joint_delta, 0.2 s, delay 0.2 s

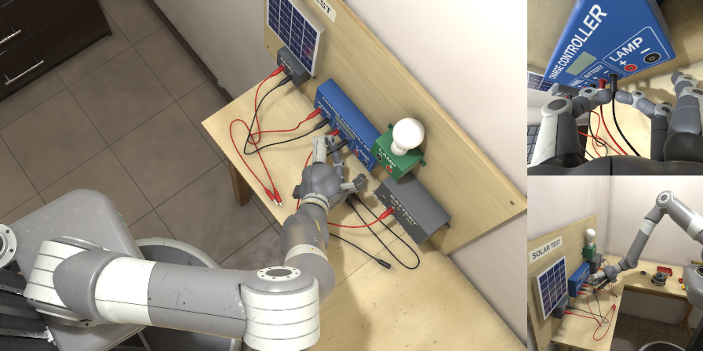R joints 45 59 30 121 106 46 -56, 653 36 124, 70 56 -44, 7 -67 -74, 3, tips 0 -17 159, 30 100 174, 0 10 161, -30 100 174. Torso joints 843. Base. Camera 272 -275 1388, 15 26 -95, 85 -52 0

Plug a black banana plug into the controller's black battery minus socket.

R499494497506504497499521t500492498i500523485m500512499r500526483 B500500500
